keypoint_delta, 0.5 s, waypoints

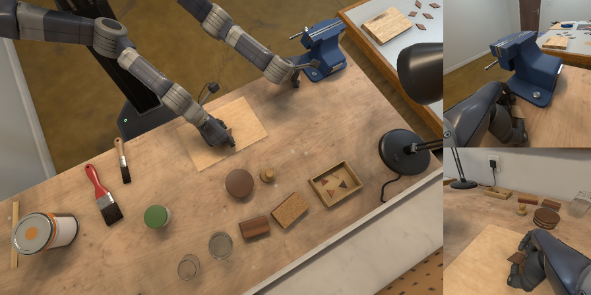R 32 739 280, 43 87 25, 49 0 -87, 18, tips 17 24 106, 17 70 107, 7 44 63, -10 43 57, -22 42 52. L 310 745 518, 49 87 -8, -16 0 -99, 25, tips 17 -19 106, 17 -74 108, 6 -44 74, -10 -40 66, -22 -38 59. Camera 1623, 1 96 29, 100 -1 0

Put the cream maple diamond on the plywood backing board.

R500500500498499504502499496t501498500i500501500m499499509r500498506l502497504 L499502500502500512498500487t499496499i501511499m500500500r500500500l500500499
